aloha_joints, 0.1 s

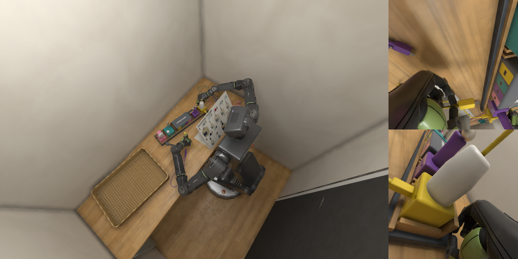R joints 82 59 -108 83 138 -25 -71, 557 -270 25, 23 13 -96, 54 81 23, 0, tips 17 37 107, 19 57 108, 7 43 75, -10 40 66, -21 39 59. L joints 23 48 -32 115 90 -66 145, 417 86 95, 23 -97 -3, 15 0 99, 0, tips 17 -36 106, 20 -51 108, 7 -45 62, -11 -43 56, -22 -42 51. Torso joints 447. Base. Camera -87 500 1449, 32 -32 -89, -79 -61 -7
[0.410, 0.833, -0.556, 2.000, 1.570, -1.146, 2.522, 0.00, 0.017, -0.036, 0.106, 0.020, -0.051, 0.108, 0.007, -0.045, 0.062, -0.011, -0.043, 0.056, -0.022, -0.042, 0.051, 1.436, 1.032, -1.881, 1.454, 2.404, -0.430, -1.236, 0.00, 0.017, 0.037, 0.107, 0.019, 0.057, 0.108, 0.007, 0.043, 0.075, -0.010, 0.040, 0.066, -0.021, 0.039, 0.059, 0.447, 0.000, 0.000, 0.000]

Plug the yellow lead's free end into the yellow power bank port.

[0.413, 0.826, -0.561, 1.991, 1.566, -1.147, 2.520, 0.00, 0.018, -0.044, 0.103, 0.020, -0.045, 0.103, 0.007, -0.045, 0.062, -0.010, -0.043, 0.056, -0.022, -0.041, 0.051, 1.436, 1.032, -1.881, 1.453, 2.404, -0.430, -1.236, 0.00, 0.017, 0.037, 0.107, 0.019, 0.057, 0.108, 0.007, 0.043, 0.075, -0.010, 0.040, 0.067, -0.021, 0.039, 0.059, 0.447, 0.000, 0.000, 0.000]
